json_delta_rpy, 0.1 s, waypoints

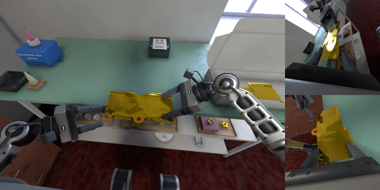R 393 -56 16, 0 77 -64, 100 1 1, 91. L 311 187 26, 50 -82 -27, -48 0 -88, 61. Base. Camera 116 8 404, 63 7 -77, 10 -99 0

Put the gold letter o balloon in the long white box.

{"right": {"position": {"x": 0.1, "y": 0.2, "z": 0.0}, "rotation": {"roll": -0.1, "pitch": 0.2, "yaw": 0.0}}, "left": {"position": {"x": 1.0, "y": -4.8, "z": -13.2}, "rotation": {"roll": 0.1, "pitch": -4.1, "yaw": -0.4}, "grip": 0.58}}
